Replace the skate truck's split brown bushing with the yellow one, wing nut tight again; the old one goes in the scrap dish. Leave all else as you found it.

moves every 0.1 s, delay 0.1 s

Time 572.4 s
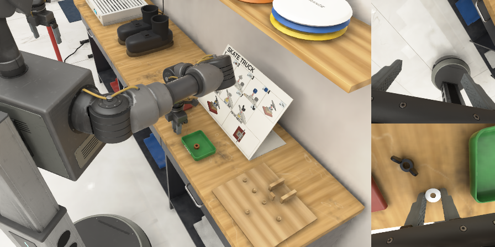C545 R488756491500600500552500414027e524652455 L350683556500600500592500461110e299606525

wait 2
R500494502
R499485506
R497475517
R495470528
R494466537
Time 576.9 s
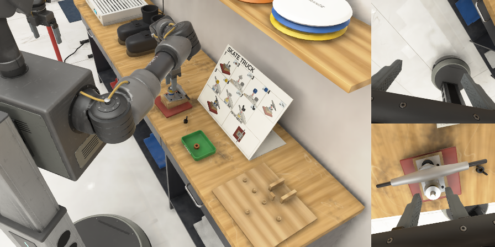C545 R481728533500600500553500415044e496636478 L350683557500600500592500461110e299606525

R523483460500484501500
R525498455499482501500
R523520458499481501500
R520536465500480500495
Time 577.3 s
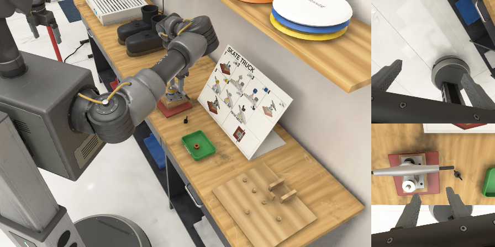C545 R489721519500600500569500427047e511628467 L350683556500600500592500461110e299606525

R516545471500482500500
R513543476499484500500
R509536482499489500500
R505526490500494500500
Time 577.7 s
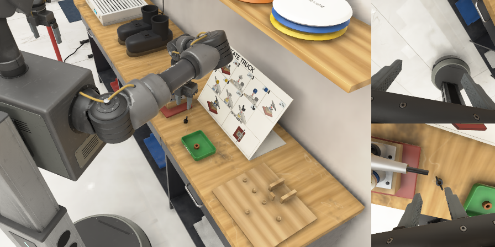C545 R496737507500600500585500447042e520636460 L350683556500600500592500461110e298606525

R502514496
R500505499500499500500
hold
hold
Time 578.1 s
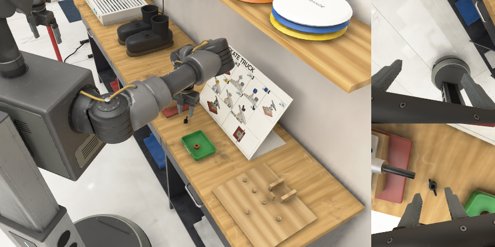C545 R498744504500600500588500452042e521640459 L350683556500600500592500461110e299606525

hold
R500506500
R500513500
R500521499
